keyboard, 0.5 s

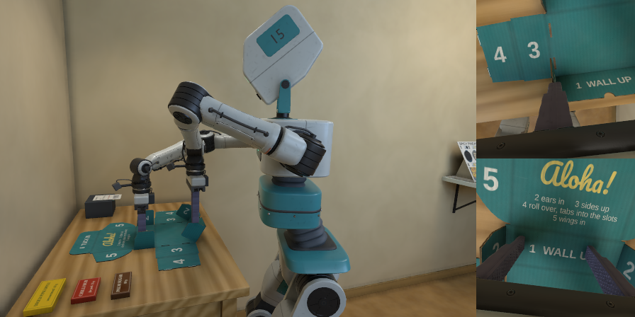R -347 453 989, -1 100 0, -30 0 95, 109. L -145 375 958, 0 100 1, -31 -1 95, 0. Base. Camera 468, 0 16 99, 100 -2 0

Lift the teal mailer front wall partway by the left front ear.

R> r20 s1 L> a36 f14 s12
